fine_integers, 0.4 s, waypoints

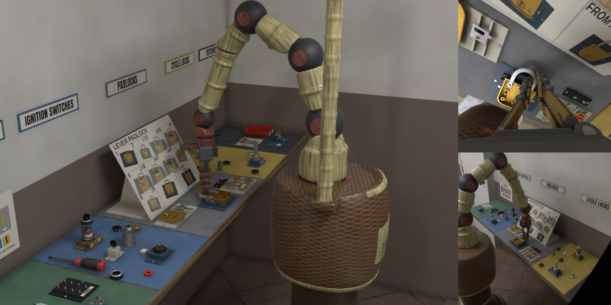R 495 -39 41, -1 0 -100, 54 -84 0, 11. Base. Camera -412 1736 892, 39 -86 -34, -91 -41 0
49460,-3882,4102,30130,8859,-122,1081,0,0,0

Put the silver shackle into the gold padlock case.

49408,-3873,3635,30136,8864,-118,641,2,-1,0
